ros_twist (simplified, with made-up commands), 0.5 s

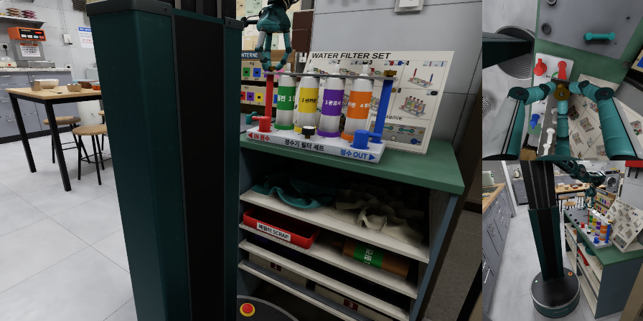R -171 424 977, 0 0 -100, 27 96 0, 26, tips 0 -21 153, 18 11 153, -18 11 153. Base. Camera 241 -335 983, -53 78 -35, 82 57 2

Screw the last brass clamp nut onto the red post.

twist: {linear: {x: 0.002, y: 0.002, z: 0.000}, angular: {x: 0.01, y: -0.01, z: -1.40}}
gripper: {position: 0.006}
thumb: {thumb_x: 0.000, thumb_y: 0.029, thumb_z: -0.017}
index: {index_x: -0.036, index_y: -0.020, index_z: -0.023}
middle: {middle_x: 0.038, middle_y: -0.023, middle_z: -0.024}
cmd_vel: {linear: {x: 0.000, y: 0.000}, angular: {z: 0.000}}
